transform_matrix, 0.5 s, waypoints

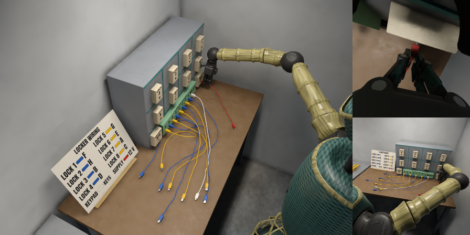R 898 -630 66, 13 1 -99, 6 -100 0, 14. Base. Camera 294 819 1265, 36 -61 -71, -86 -51 0
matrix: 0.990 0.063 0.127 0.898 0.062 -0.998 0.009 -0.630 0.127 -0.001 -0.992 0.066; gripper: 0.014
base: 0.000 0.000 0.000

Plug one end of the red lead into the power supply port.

matrix: 0.989 0.061 0.136 0.908 0.060 -0.998 0.008 -0.630 0.137 0.000 -0.991 0.066; gripper: 0.000
